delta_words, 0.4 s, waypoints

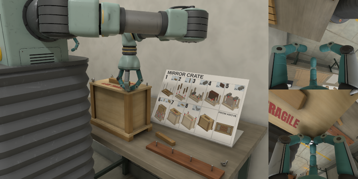R -24 231 842, -2 100 -2, 78 0 -63, 10, tips 0 -16 132, 11 4 132, -11 6 132. L -398 102 1257, 0 100 0, 9 0 -100, 37, tips 0 27 133, 23 -13 132, -23 -13 132. Base. Camera 1261, 0 26 97, 100 1 0

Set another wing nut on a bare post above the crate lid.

R left 1 down 1 near 3 cw 59 close 10t500504498i499501500m502496498 L right 0 open 1t500501500i500500500m500500500 B500500500
